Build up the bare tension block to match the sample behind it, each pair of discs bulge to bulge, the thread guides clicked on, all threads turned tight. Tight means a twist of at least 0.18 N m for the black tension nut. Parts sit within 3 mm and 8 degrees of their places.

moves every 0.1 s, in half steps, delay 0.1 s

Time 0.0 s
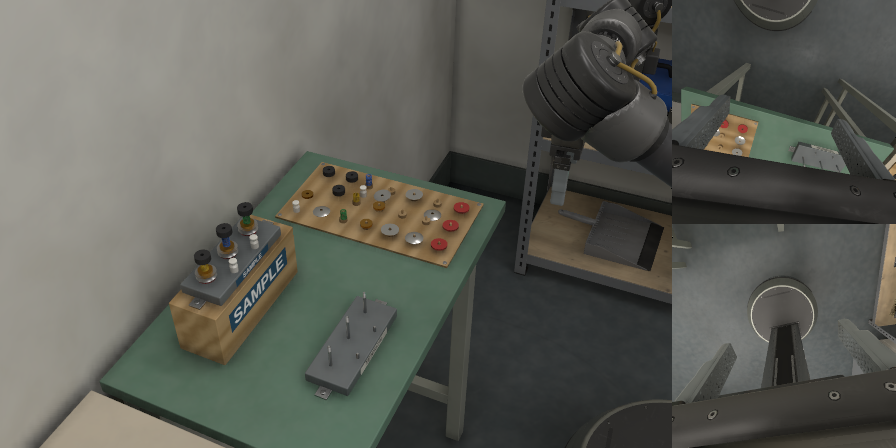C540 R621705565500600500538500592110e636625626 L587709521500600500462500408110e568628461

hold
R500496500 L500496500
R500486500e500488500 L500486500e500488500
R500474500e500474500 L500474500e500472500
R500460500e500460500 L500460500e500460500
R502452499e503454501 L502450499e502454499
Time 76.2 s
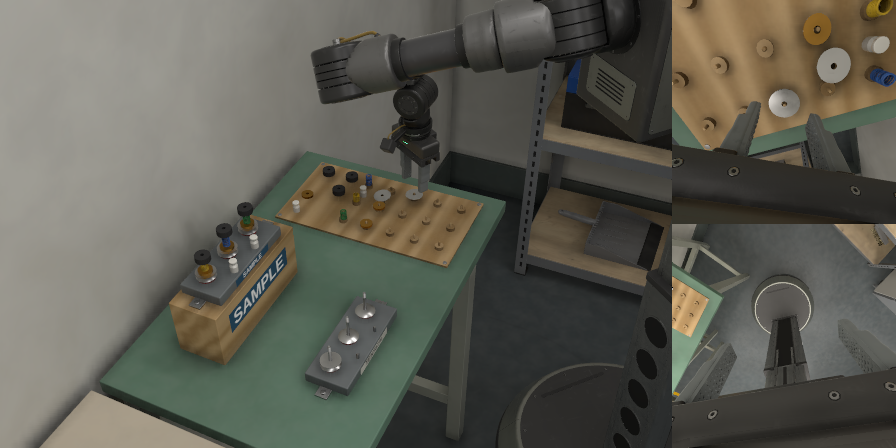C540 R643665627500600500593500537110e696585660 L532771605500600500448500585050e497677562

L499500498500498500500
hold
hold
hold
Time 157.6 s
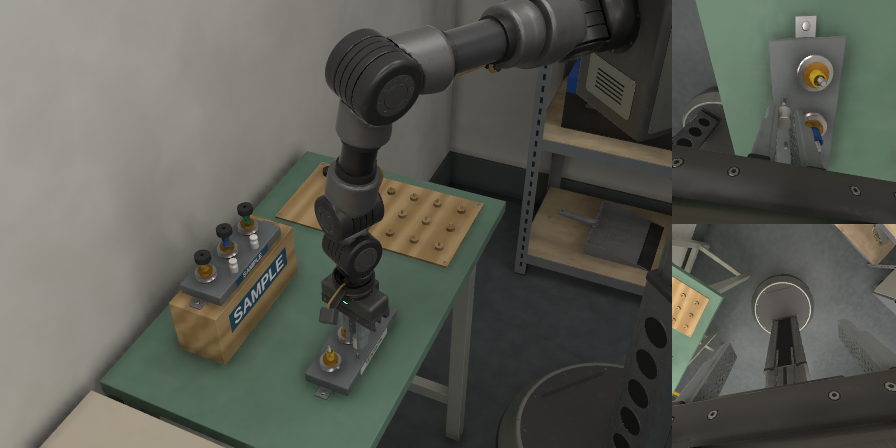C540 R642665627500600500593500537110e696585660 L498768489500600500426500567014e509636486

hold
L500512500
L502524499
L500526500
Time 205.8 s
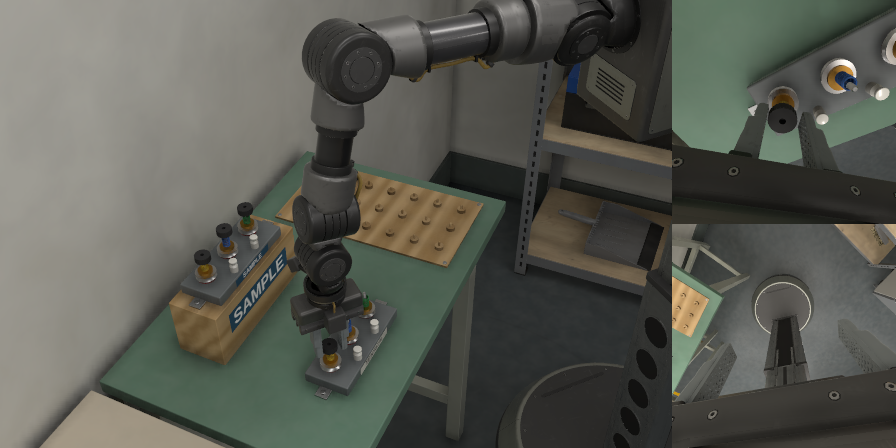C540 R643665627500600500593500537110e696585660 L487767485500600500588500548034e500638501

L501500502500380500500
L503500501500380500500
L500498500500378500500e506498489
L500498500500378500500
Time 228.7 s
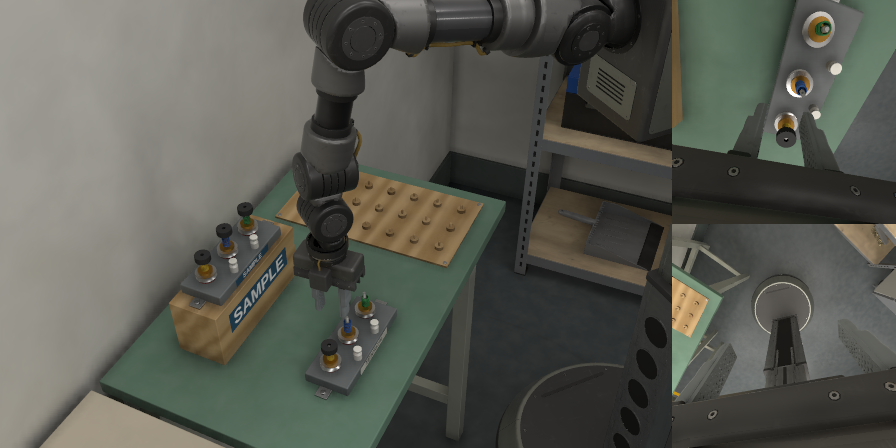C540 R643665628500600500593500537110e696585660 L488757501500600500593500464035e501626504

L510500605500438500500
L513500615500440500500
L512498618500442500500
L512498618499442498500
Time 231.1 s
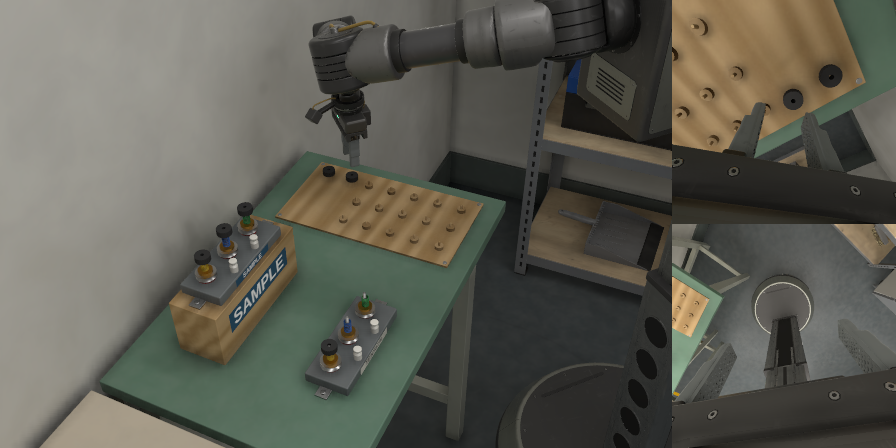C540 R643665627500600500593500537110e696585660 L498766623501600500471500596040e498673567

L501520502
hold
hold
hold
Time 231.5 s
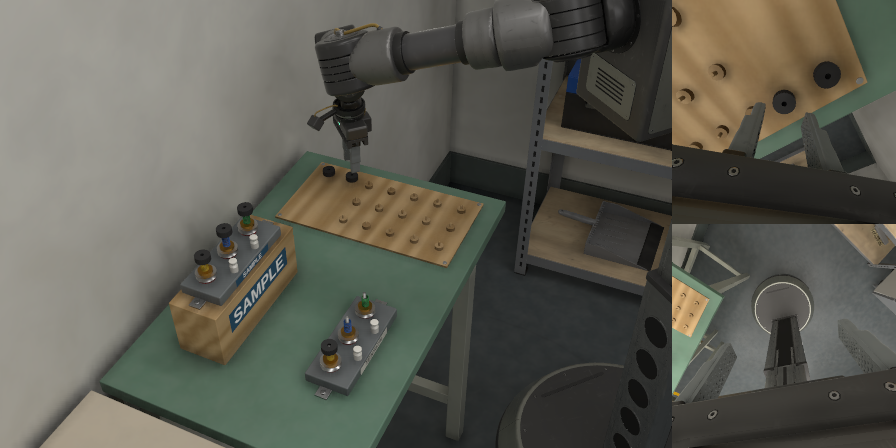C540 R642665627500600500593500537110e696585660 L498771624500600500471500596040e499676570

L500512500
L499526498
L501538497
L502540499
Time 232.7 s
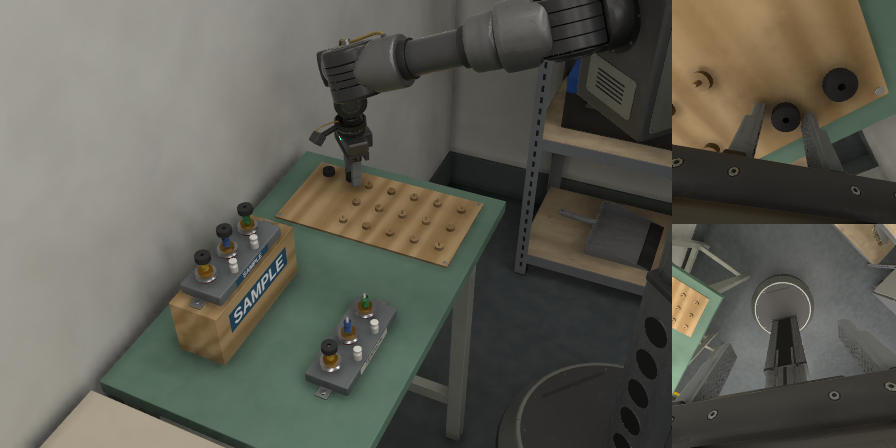C540 R643665627500600500593500537110e696585660 L498781624500600500471500596040e502682571

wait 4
L500498500500500500490
hold
hold
hold
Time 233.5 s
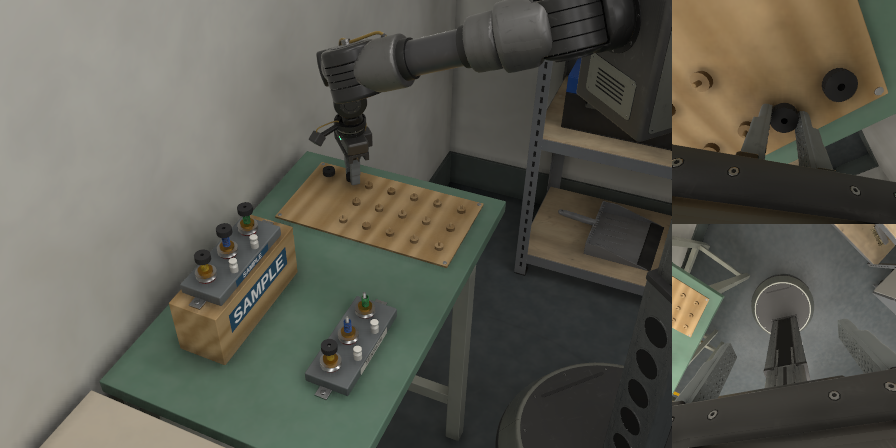C540 R643665627500600500593500537110e696585660 L498781624500600500471500596026e502681571

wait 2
L500480500
L501454497
L499420494
L500404480
L499412454499498498500
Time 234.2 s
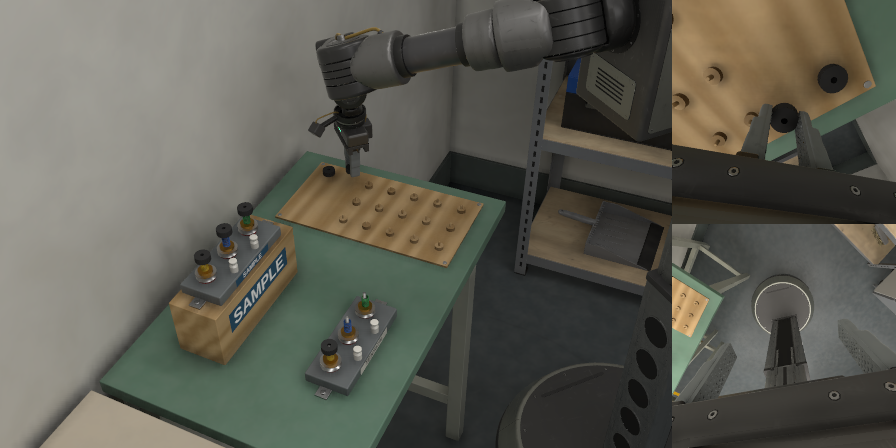C540 R642665627500600500593500537110e696585660 L498775624500600500471500596026e499677569

L498432428499490498500e467444427
L498460422499468498500e474458428
L497478427499446498500e483472438
L497490427499434498500
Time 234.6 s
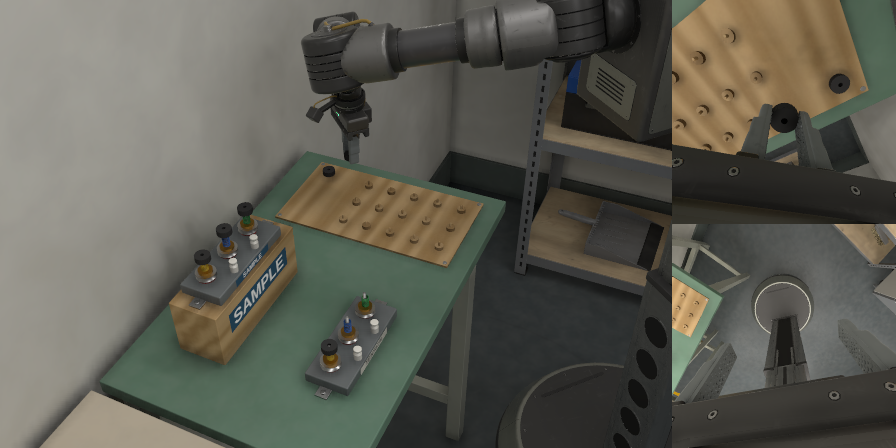C540 R643665627500600500593500537110e696585660 L498758612500600501462499593026e493667556

L496494418499430498500
L497496402499430498500
L497498387499430498500
L496500379500430500500
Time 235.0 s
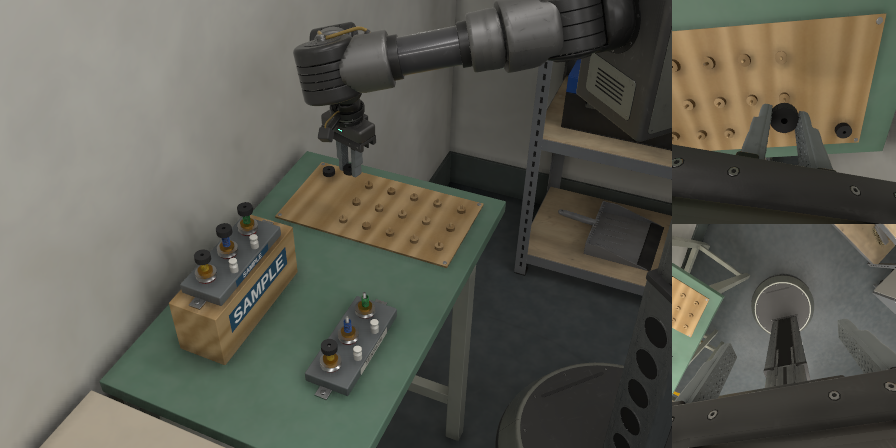C540 R642665628500600500593500537110e696585660 L498757596500600500424500565026e492664541

L497500376500430500500
L498500378500430500500
L496500379499432498500
L496500379499430498500
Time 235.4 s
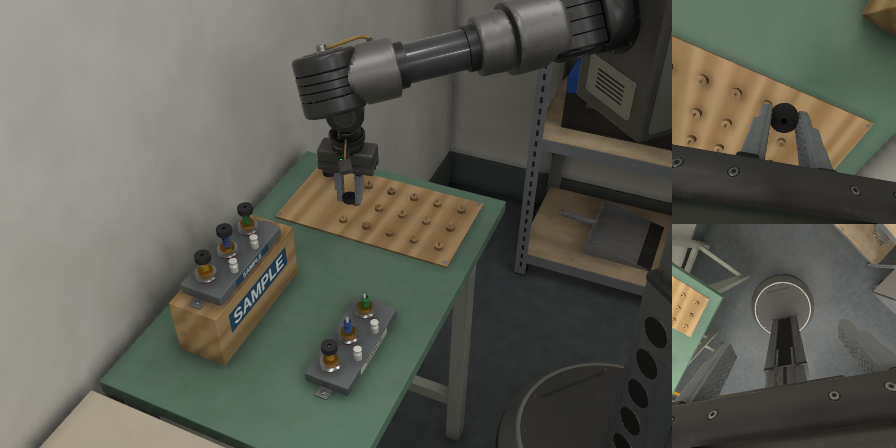C540 R642665627500600500593500537110e696585660 L497757572500600500402499522026e493657519

L496498379499430498500
L498498378500430500500
L496500379500430500500
L496500383500432500500
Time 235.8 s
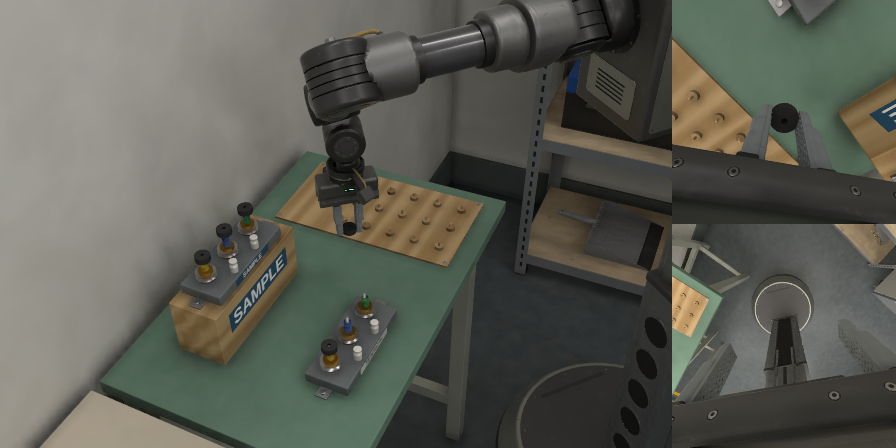C540 R642665627500600500593500537110e696585660 L496757547500600500404500474026e498645503

L495500392500432500500e532456448
L498500409500432500500e529466456
L498500424502432499500e526476464
L498502437500432500500
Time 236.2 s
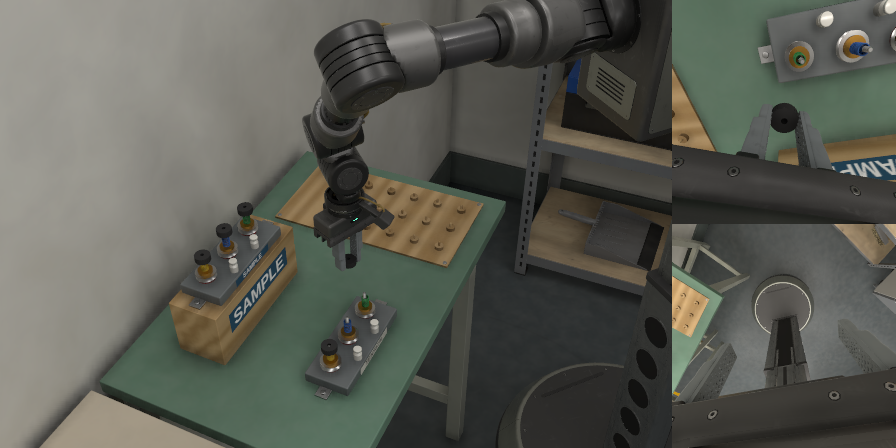C540 R643665627500600500593500537110e696585660 L496757526500600500427500432026e504635492

L498502442500434500500
L497506431500456500500
L496510414500478500500
L498516422
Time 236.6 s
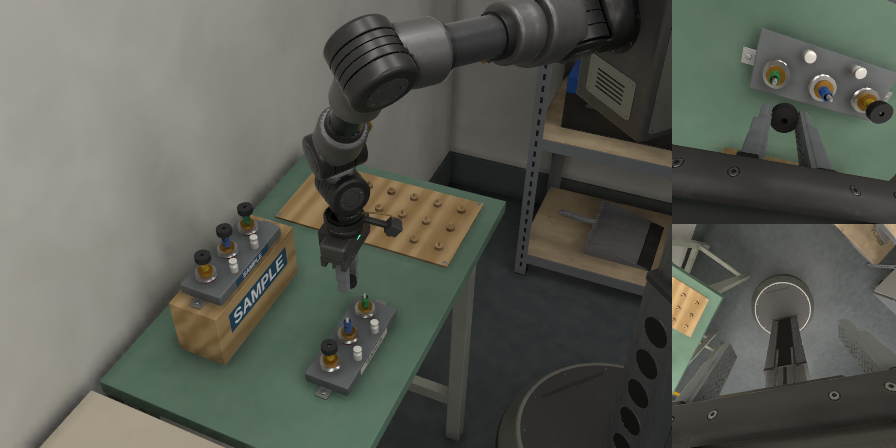C540 R643665627500600500593500537110e696585660 L495757515500600500460500409026e508632488

L499518444
L498514472
L500506491
hold
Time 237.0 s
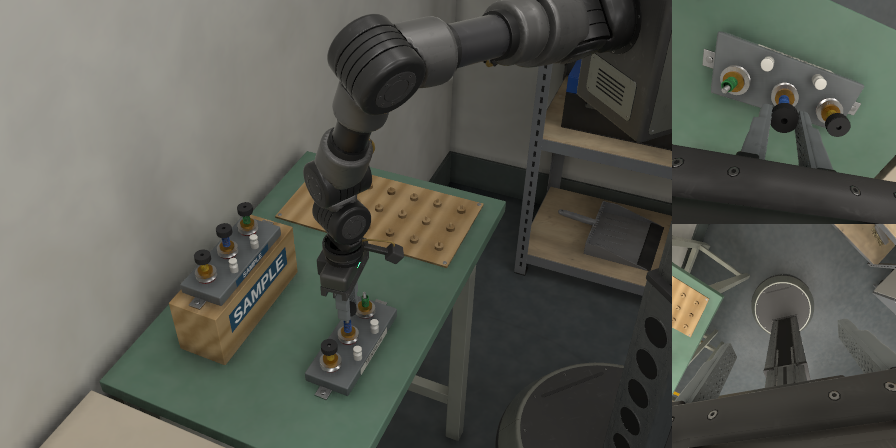C540 R643665627500600500593500537110e696585660 L495761500500600500464501407026e509632486

hold
hold
L498504501
L495510504
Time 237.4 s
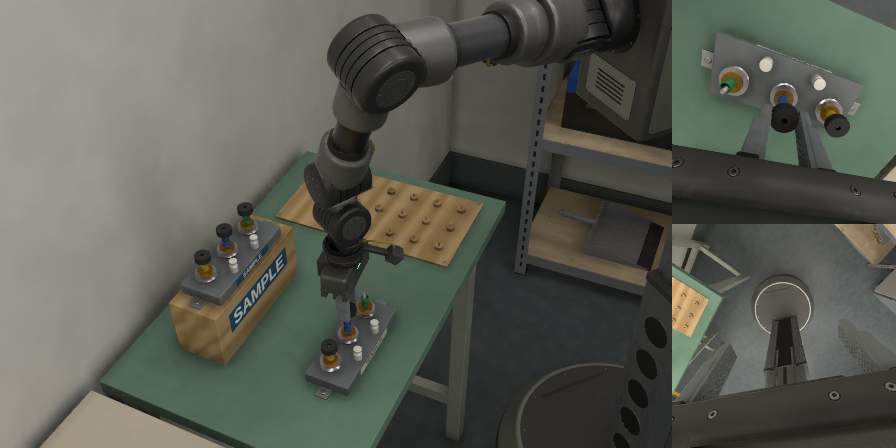C540 R643665627500600500593500537110e696585660 L495761500500600500464500407026e509632486

L495514504
L499514503
L500516500
L500516500
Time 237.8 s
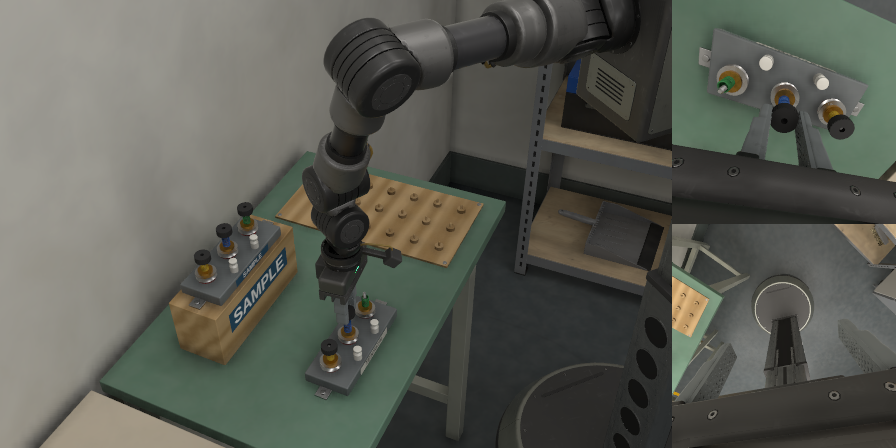C540 R642665627500600500593500537110e696585660 L494763501500600500464500407026e508634488

L500510500
hold
hold
L503502501500544500500
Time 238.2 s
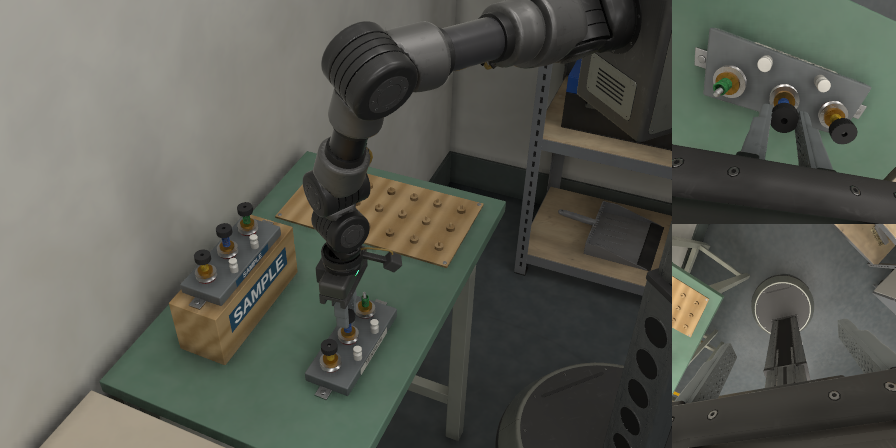C540 R643665627500600500593500537110e696585660 L494765501500600500464500407026e507635489

L503502501500586500500e496500506
L503502501500610500500
L501502502500612500500
L502502504500612500500
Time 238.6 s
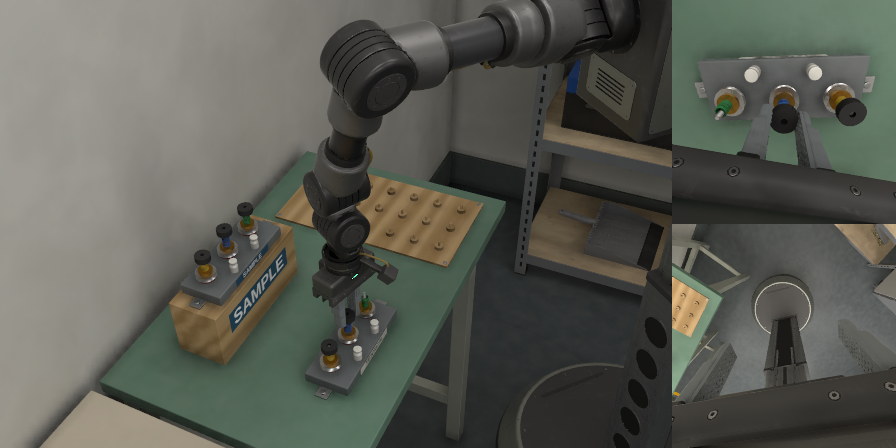C540 R643665627500600500593500537110e696585660 L494765501500600500426500433025e506635489

L502502504500612500500
L503502503500612500500
L503502501500614500500e496500506
L503502501500612500500
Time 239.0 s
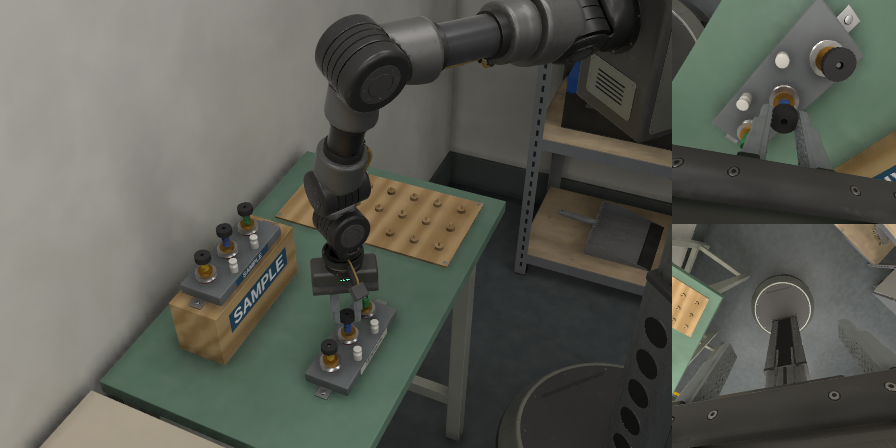C540 R643665627500600500593500537110e696585660 L494765501500600500400500494025e505634492

L503502501500612500500
L503502501502612499500
L503502501502614499500
L503502501500612500500
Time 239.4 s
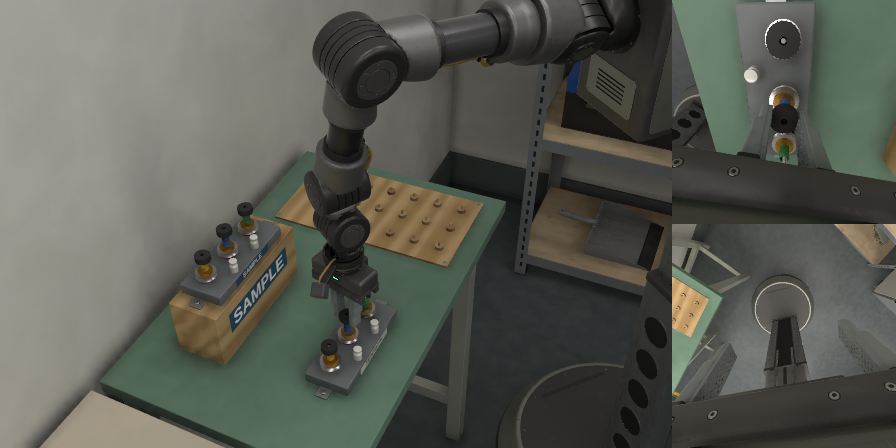C540 R643665627500600500593500537110e696585660 L494765501500600500424500565025e504634494

L503502501500612500500
L503502501500612500500
L503502501500614500500e496502506
L502502499502614499500
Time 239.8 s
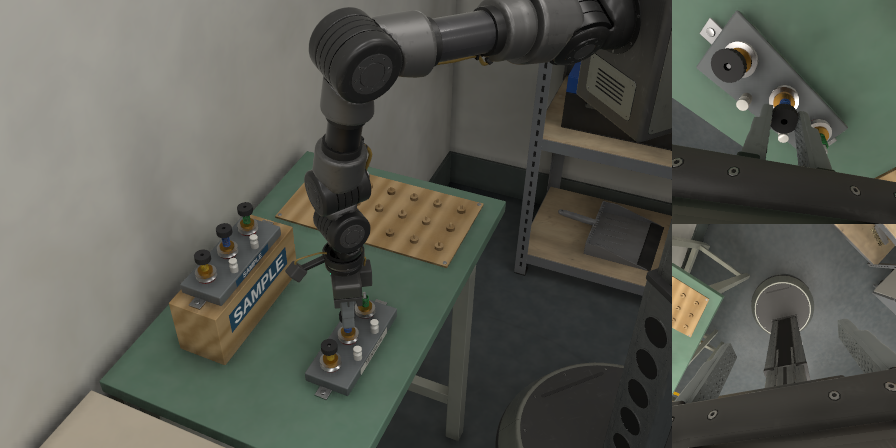C540 R643665627500600500593500537110e696585660 L494765501500600500501500600025e503633496

L502502499502614499500
L502502499500612500500
L502502499500612500500
L502502499500614500500
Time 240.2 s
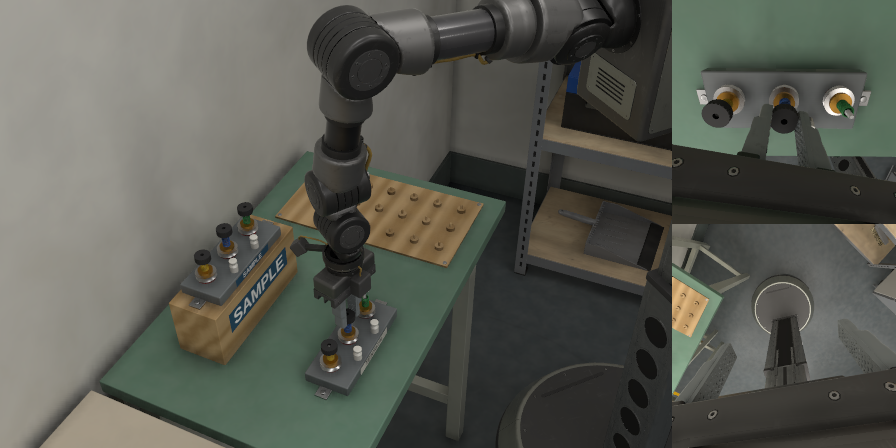C540 R643665627500600500593500537110e696585660 L494765501500600500564500577025e502633498

L502502499500612500500
L502502499500612500500e500502500
L502502499500612500500
L500500500500614500500
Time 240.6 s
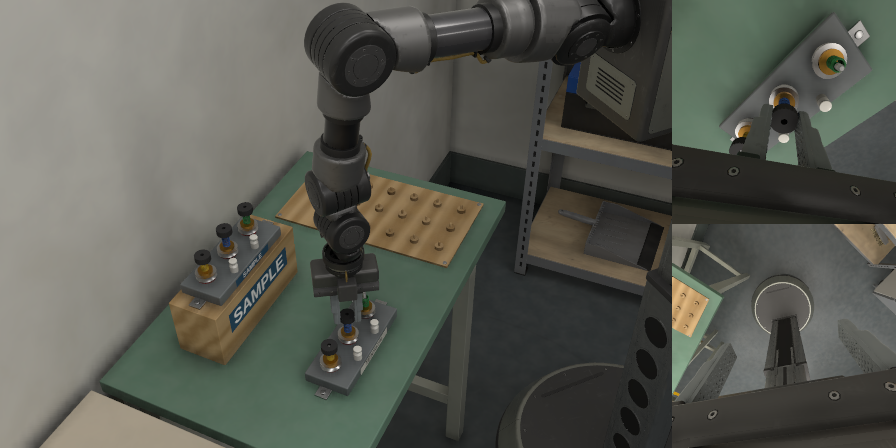C540 R643665627500600500593500537110e696585660 L494765500500600500599500511025e501633499

L500500500500606500500
L500500500500570500500
hold
hold
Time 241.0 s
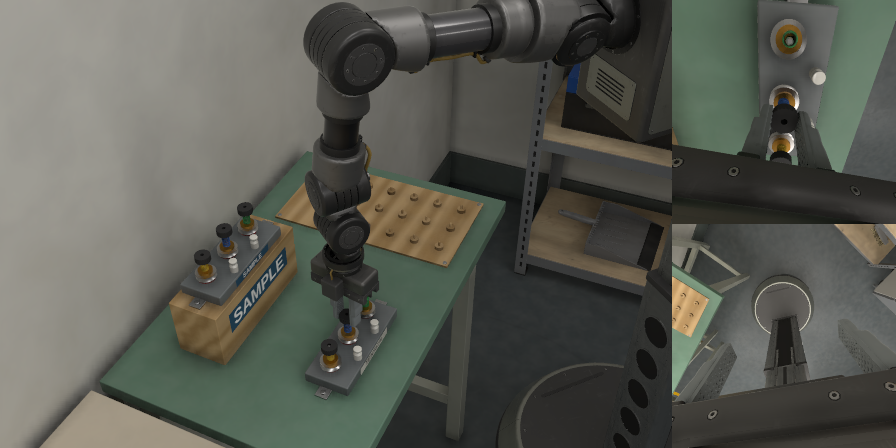C540 R642665627500600500593500537110e696585660 L494765501500600500578500438025e501633500

hold
L502500499500500500510
L502500499500500500509
hold
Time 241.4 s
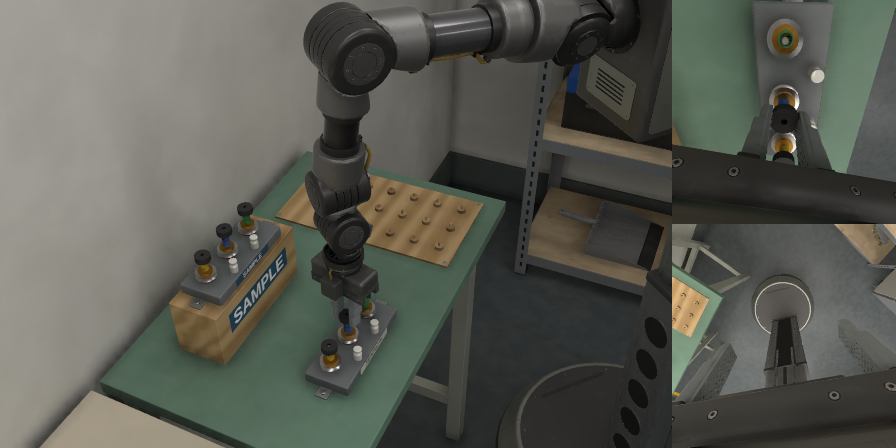C540 R643665627500600500593500537110e696585660 L494765500500600500577500436032e501633501

L500500500
L500502500500476500500
L503502501500432500500
L503502503500394500500
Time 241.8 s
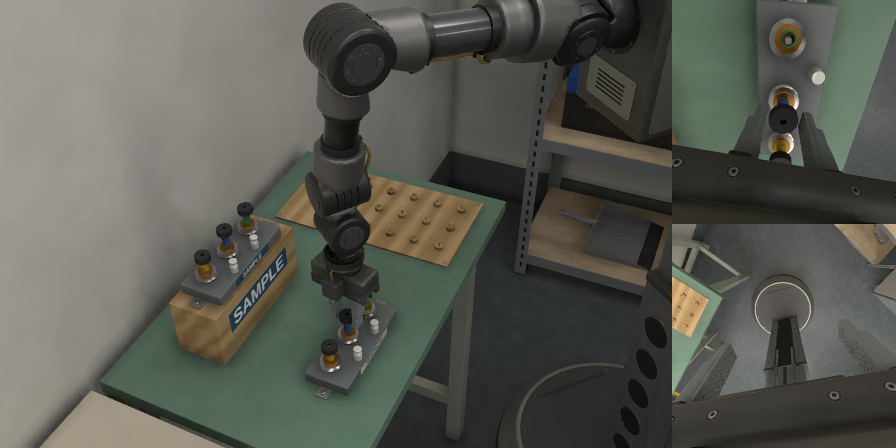C540 R643665627500600500593500537110e696585660 L494766500500600500583500445034e501633500

L503500501500380500500
L500500500500380500500
L500500500500380500500
L500500500500380500500e507500486
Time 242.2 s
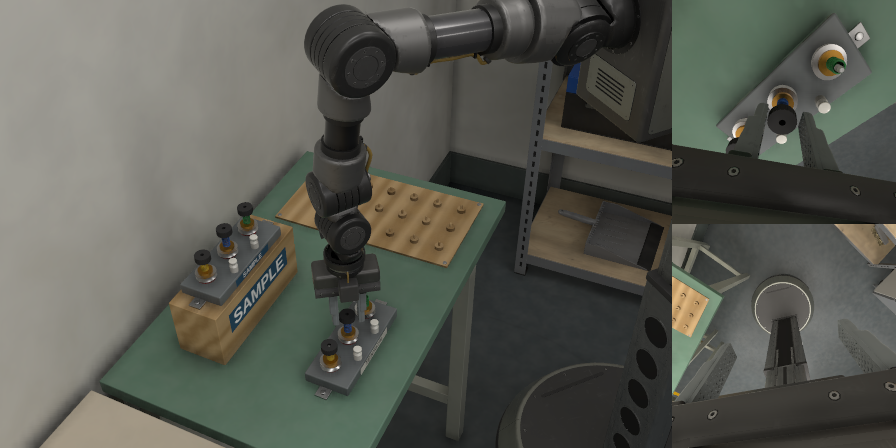C540 R642665627500600500593500537110e696585660 L495766501500600500599500513034e501633500

L500500500500380500500
L500500500500380500500
L502500499500380500500
L500500500500380500500
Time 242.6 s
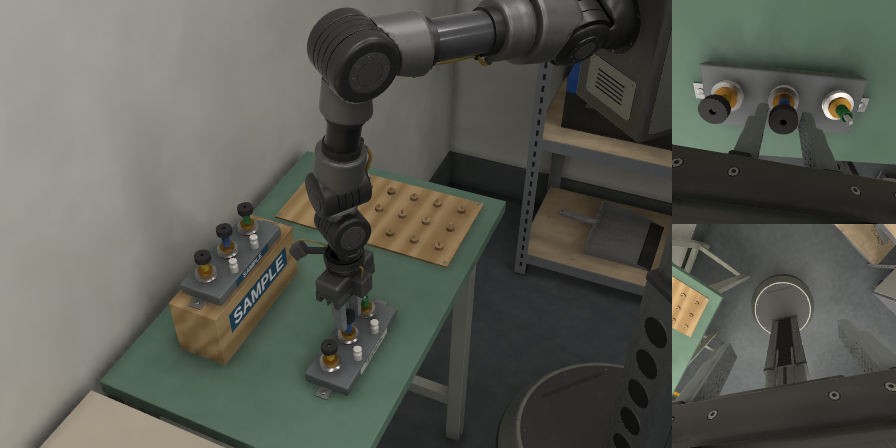C540 R643665627500600500593500537110e696585660 L495766501500600500549500587034e502634497

L500500500500378500500
L500498500500378500500
L500498500500378500500e507504486
L502500499500378500500
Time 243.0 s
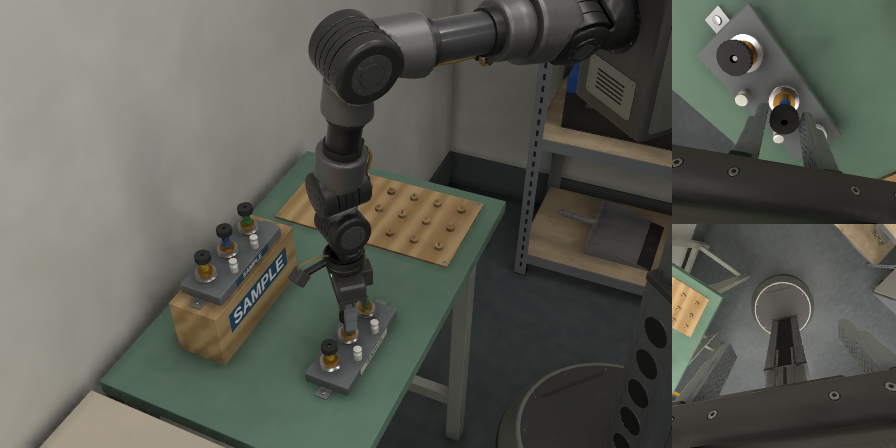C540 R642665627500600500593500537110e696585660 L495766501500600500478500598034e503634496

L500500500500378500500
L500500500499380498500
L500498500499380498500
L502500499500380500500e509504485
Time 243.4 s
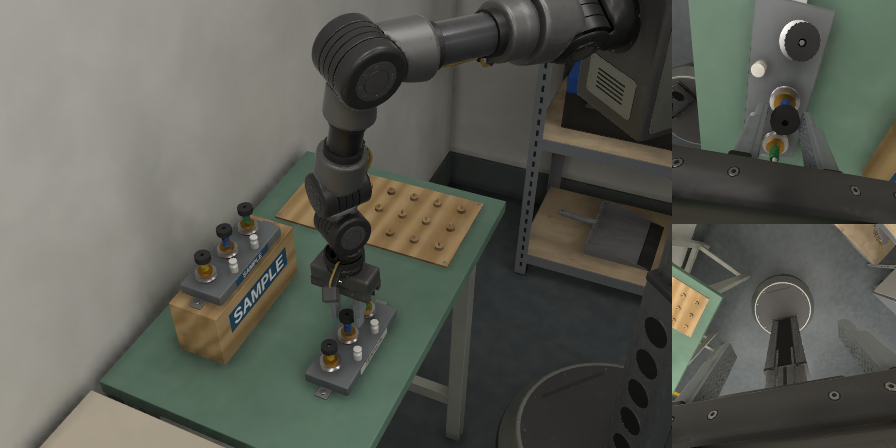C540 R643665627500600500593500537110e696585660 L495766501500600500408500540034e504634494

L502500499500378500500
L500500500500378500500
L500498500500380500500
L501500502500380500500
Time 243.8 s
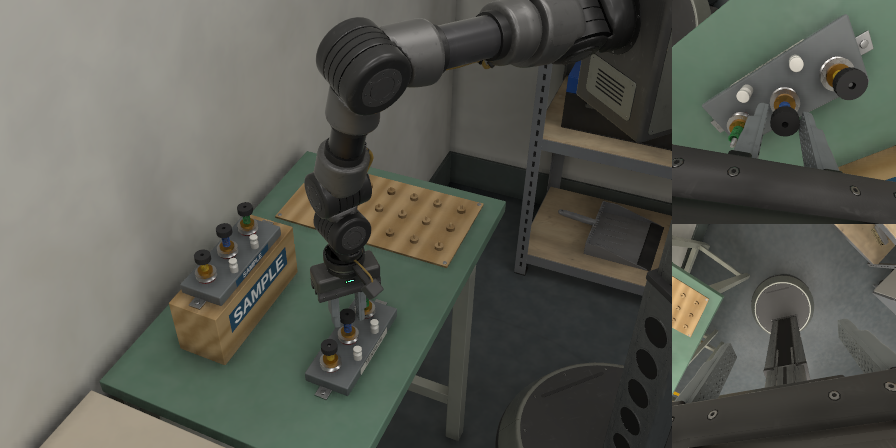C540 R643665627500600500593500537110e696585660 L495766500500600500409500458034e505635491

L500500500500378500500e509506485
L498500501500380500500
L500498500500380500500
L502498499500406500486
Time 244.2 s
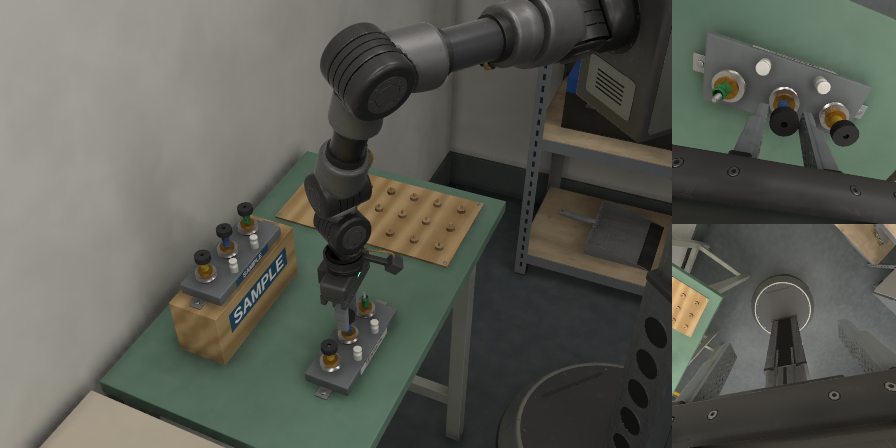C540 R642665627500600500593500537110e696585660 L495766501500600500470500404034e507636489

L502500499500448500500
hold
hold
L500500500500526500500e501504497
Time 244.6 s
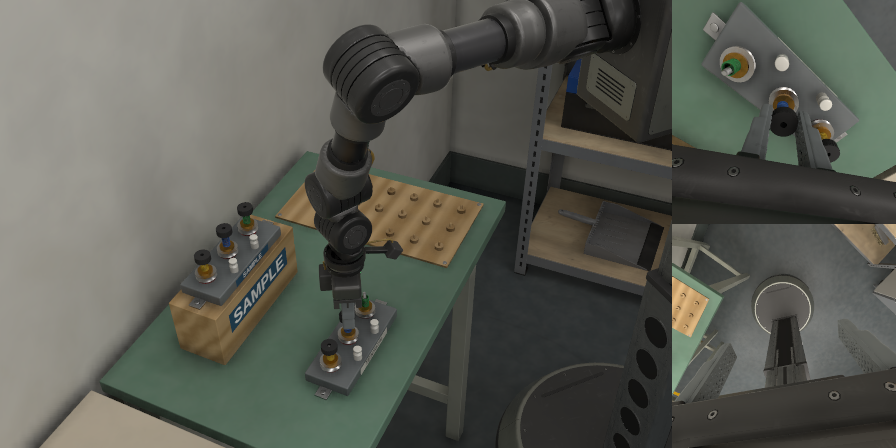C540 R643665627500600500593500537110e696585660 L495766501500600500503500400026e508636488

L500500500500570500492
L500500500500606500500
L500500500500620500500
L501500502500620500500
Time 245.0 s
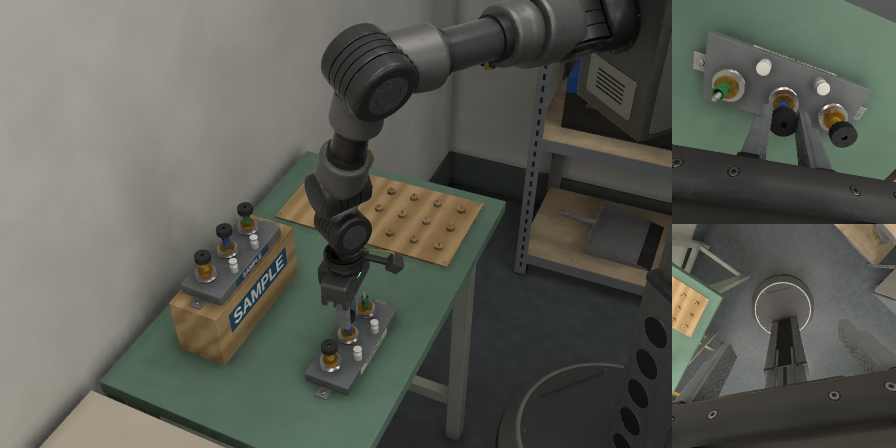C540 R643665627500600500593500537110e696585660 L495766500500600500463500407025e507636488

L501500502500622500500
L501500502500620500500
L502500504500620500500e495500509
L502500504500620500500
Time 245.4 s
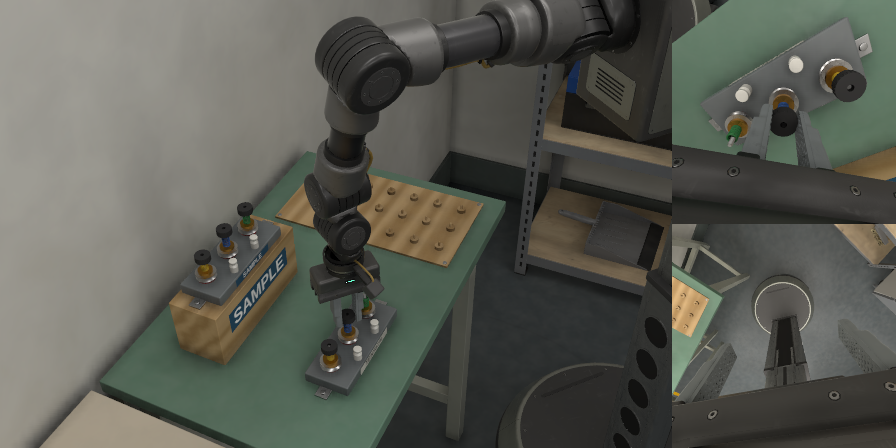C540 R642665627500600500593500537110e696585660 L494766500500600500403500475025e505635492

L503500503500620500500
L503500503500622500500
L504500505500620500500
L506500504502620499500
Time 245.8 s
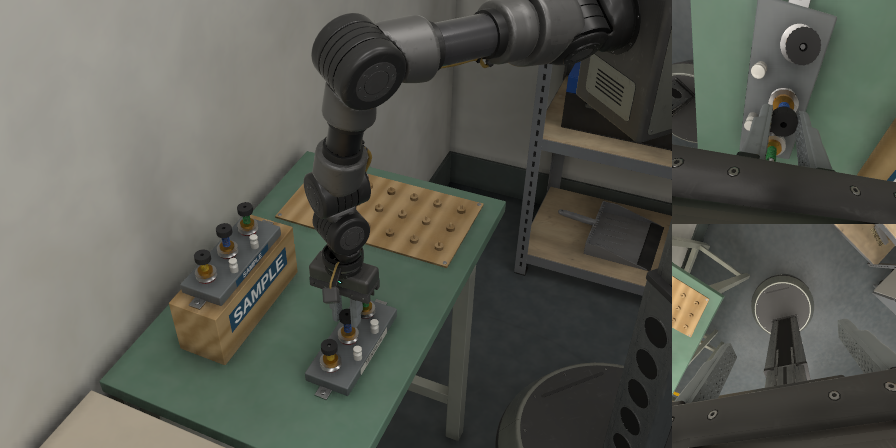C540 R642665627500600500593500537110e696585660 L494766500500600500416500555025e504634494

L506500504502620499500e496500506
L508500503500620500500
L507500501500622500500
L507500501501620497500
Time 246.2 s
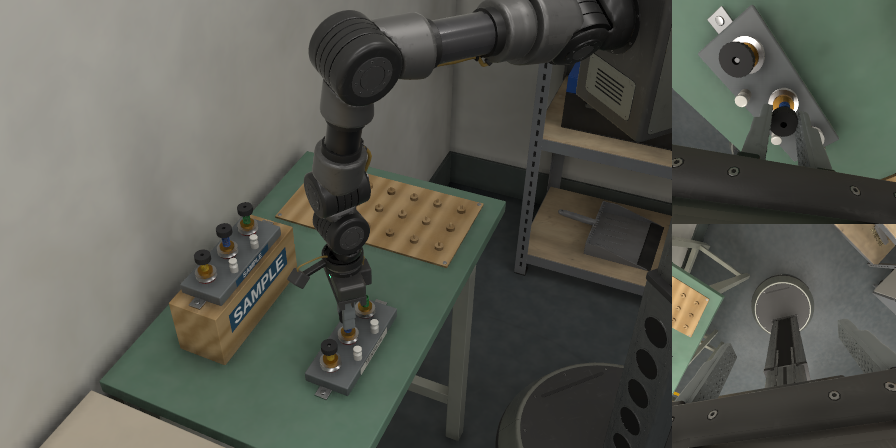C540 R642665627500600500593500537110e696585660 L494766500499600500474500597025e503634496

L507500501499620498500
L506500499499620498500
L506500499500620500500
L506500499500620500500e499500503
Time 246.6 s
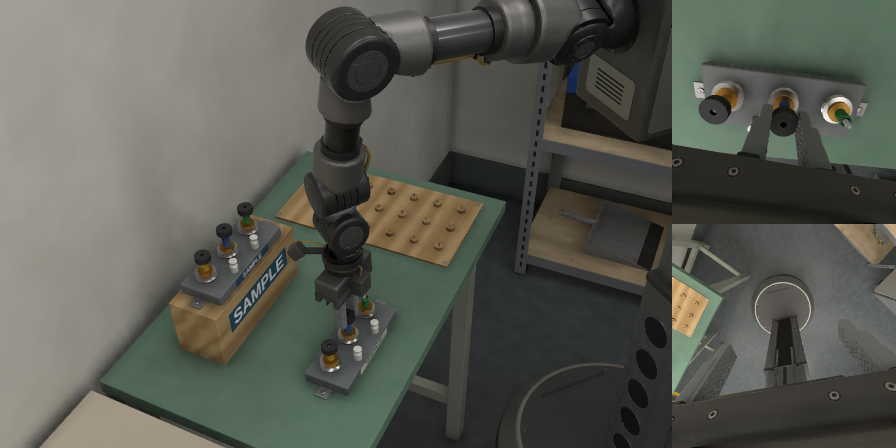C540 R642665627500600500593500537110e696585660 L494766501500600500563500578025e502634498

L505500498500620500500
L505500498500622500500
L505500496500622500500
L505500496500620500500
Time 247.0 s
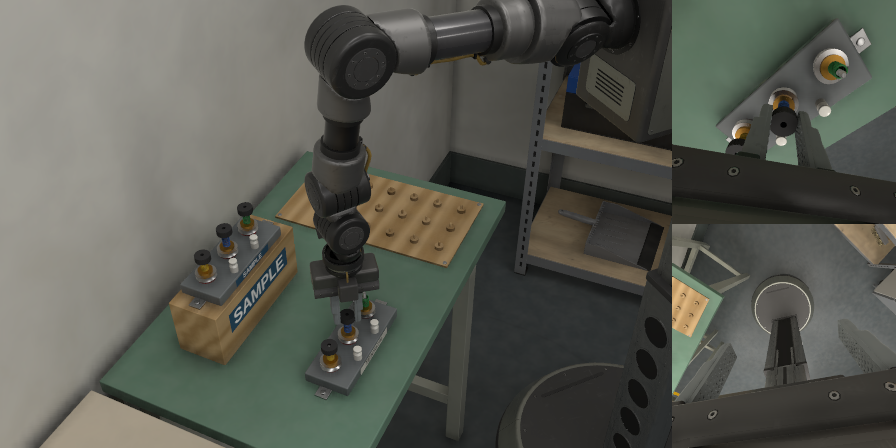C540 R642665627500600500593500537110e696585660 L494766501500600501600500505025e501633499

L503500497500620500500
L503500497500596500500
L503498497500552500500
hold
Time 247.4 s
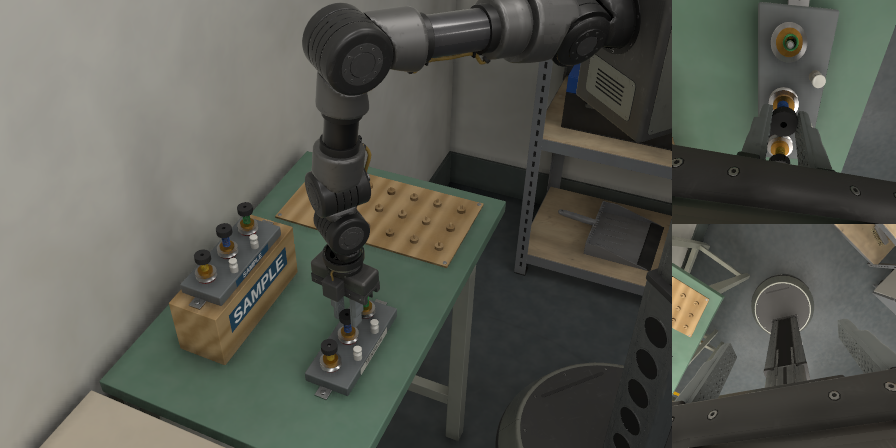C540 R642665627500600500593500537110e696585660 L495766501500600500579500438025e500633501

hold
hold
L501498497500500500510
L501498497500500500509
hold
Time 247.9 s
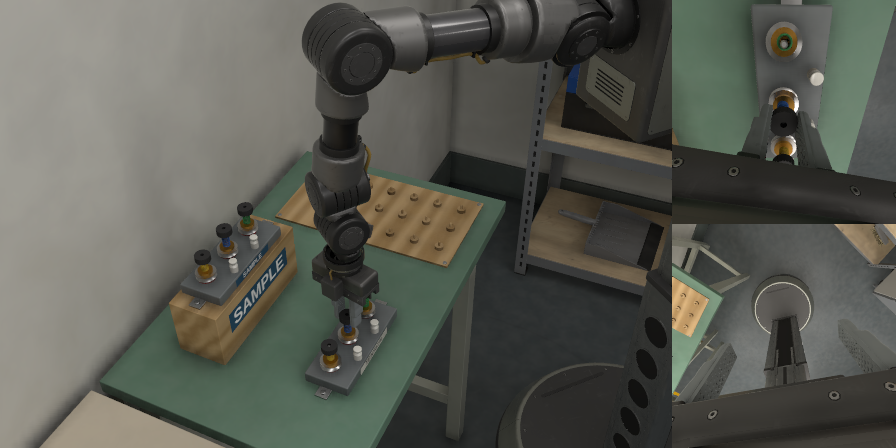C540 R642665627500600500593500537110e696585660 L495766501501600500577500436031e500633501

L500500500
L500500500500490500500
L500500500500452500500
L500500500500410500500e504502489
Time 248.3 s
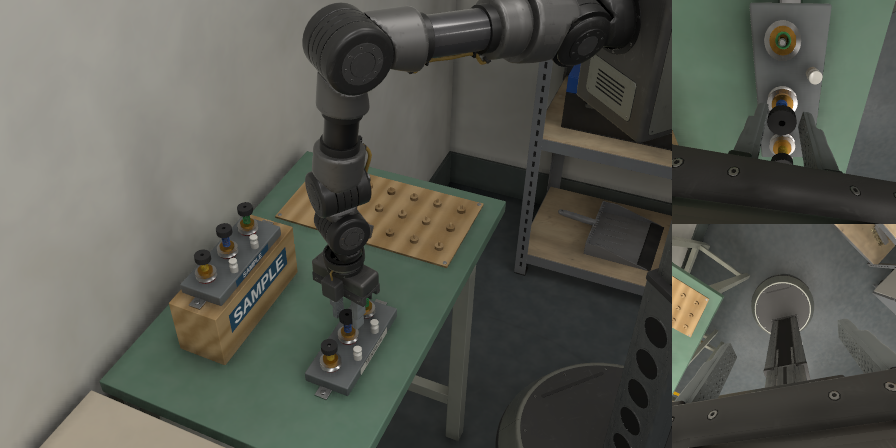C540 R643665627500600500593500537110e696585660 L495766501500600500577500436034e500633501

L500500500500386500500
L500500500500380500500
L502500499498380501500
L500498500500378500500
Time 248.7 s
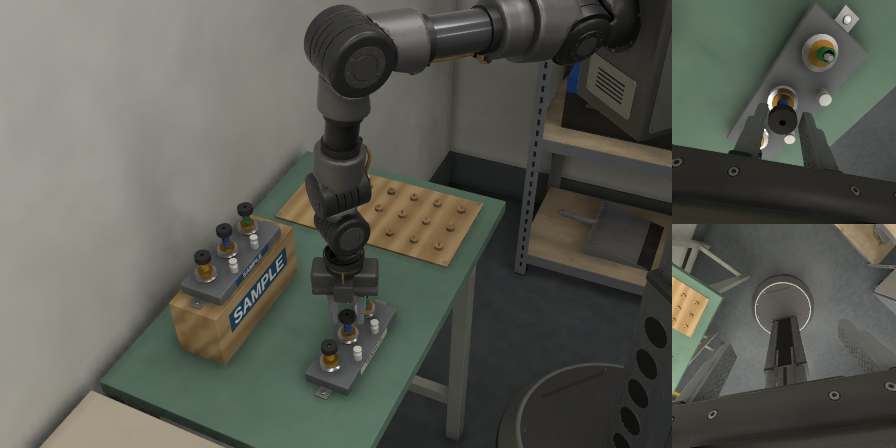C540 R643665627500600500593500537110e696585660 L495766501500600501600500491034e501634500

L501498502500380500500e506500489
L500500500499380498500
L501500502499380498500
L502500499500380500500
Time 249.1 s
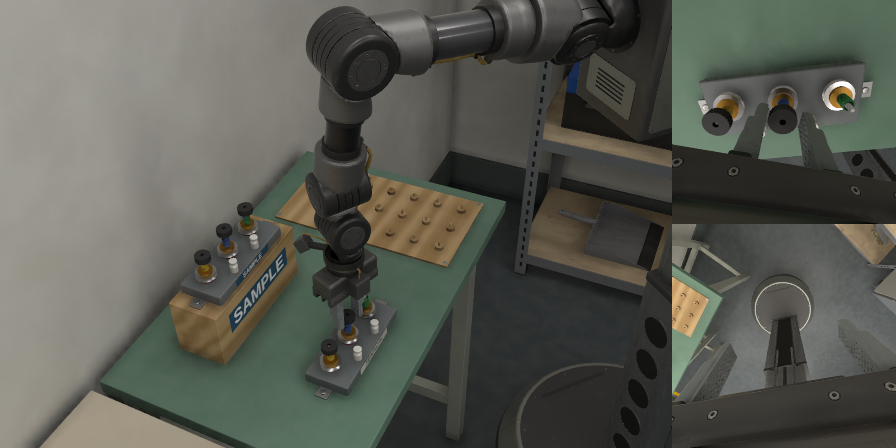C540 R643665627500600500593500537110e696585660 L495766501500600500565500576034e502634498

L500500500500380500500e506502489
L500500500500380500500
L500500500500378500500
L502498499500380500500
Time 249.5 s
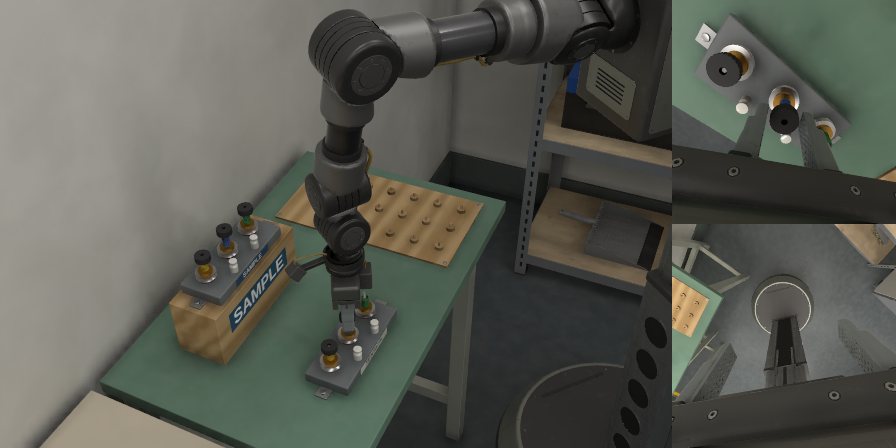C540 R642665627500600500593500537110e696585660 L495766501500600500498500600034e503634496

L500498500499380498500e509500485
L500500500499380498500
L500500500500380500500
L502500499500380500500
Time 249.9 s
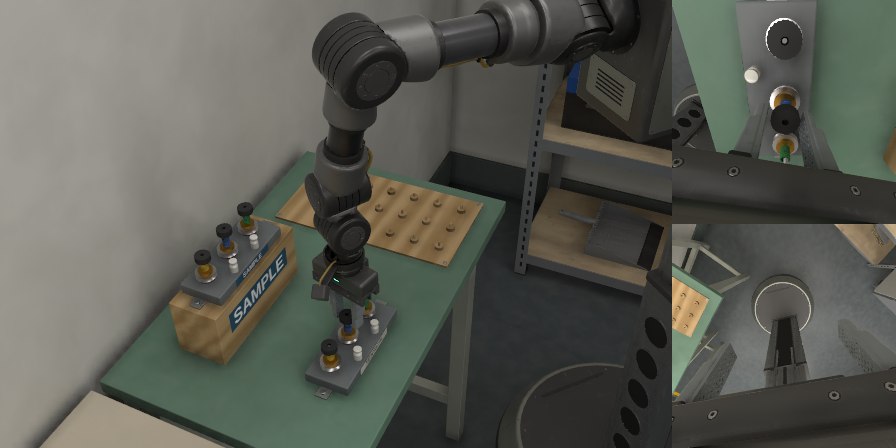C540 R643665627500600500593500537110e696585660 L495766501500600500418500557034e504634494

L500500500500378500500
L500500500499378498500
L500498500499380498500e510504482
L500500500499378498500
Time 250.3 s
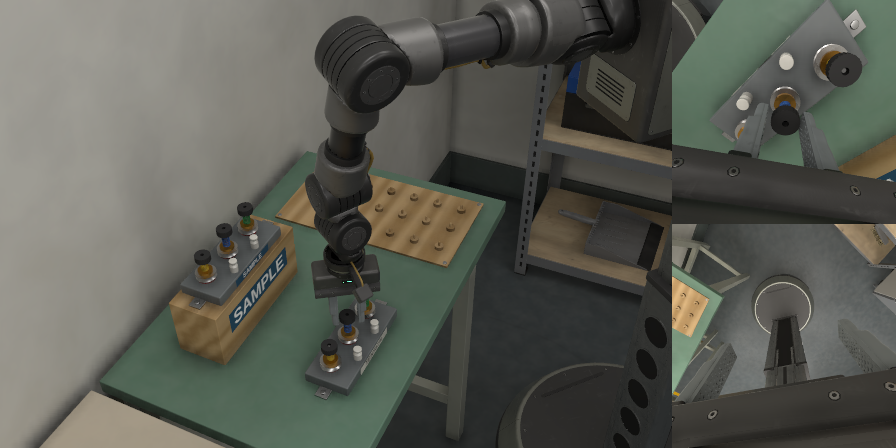C540 R643665627500600500593500537110e696585660 L495766501500600500401500488034e505635492

L501500502500380500500
L500500500500380500500
L500498500500380500500
L500498500500388500500
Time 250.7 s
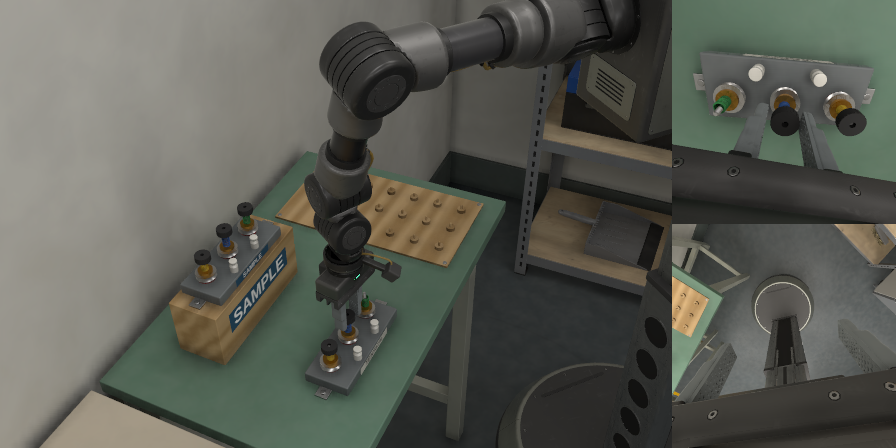C540 R643665627500600500593500537110e696585660 L495766501500600500451500413034e507636489

L502500499500426500500
hold
L500500500
L499500503500500500485
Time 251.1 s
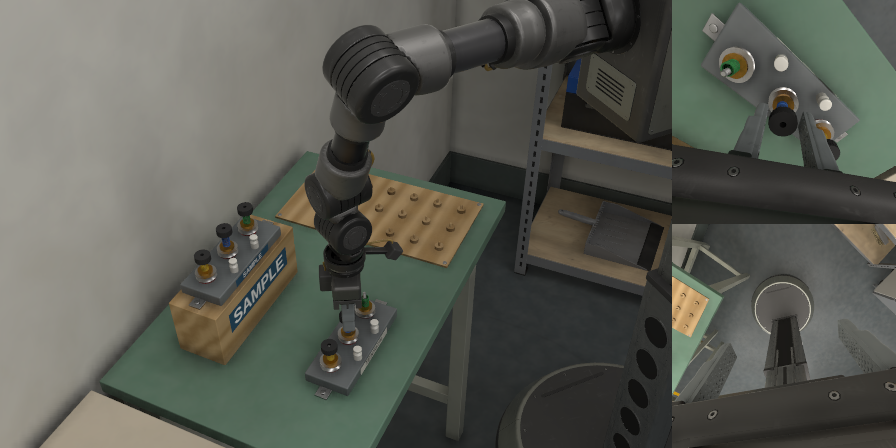C540 R643665627500600500593500537110e696585660 L495766500500600500503500400034e508636488

hold
L500500500
hold
L500498500500508500500
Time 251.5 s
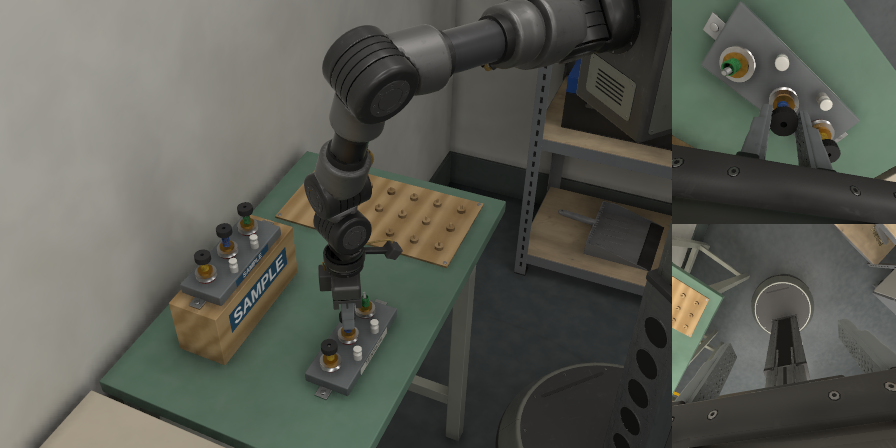C540 R642665627500600500593500537110e696585660 L495766501500600500503500400026e507636488

L500498500500548500492
L500498500500590500500e496498506
L500498500500614500500
L501498502500620500500
